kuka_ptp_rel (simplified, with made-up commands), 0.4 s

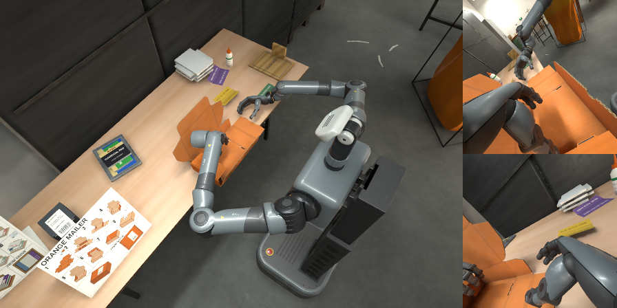R joints 12 74 -26 101 139 -28 8, 567 -245 958, 3 94 -34, 99 -6 -10, 62, tips 17 7 124, 27 86 125, 6 86 125, -16 87 121. L joints 64 53 -61 107 94 -60 -25, 541 20 990, 2 4 -100, -7 100 4, 82, tips 18 7 123, 28 -93 125, 6 -91 125, -17 -91 121. Torso joints 686. Base. Camera 10 598 2237, 32 -40 -86, -82 -57 -4

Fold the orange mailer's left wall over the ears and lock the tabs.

R: PTP_REL {A1 0.13, A2 -0.45, A3 -0.01, A4 -0.74, A5 -0.08, A6 -0.57, A7 -0.30}
R: GRIP(62.1)
L: PTP_REL {A1 0.15, A2 -0.53, A3 -0.17, A4 -0.55, A5 -0.20, A6 -0.08, A7 0.02}
L: GRIP(71.7)
L: SET_thumb({thumb_x -0.9, thumb_y -9.7, thumb_z 1.0})
SET_torso({t1 1.5})
SET_base({forward 0.4, left 0.0, turn_left 0.14})
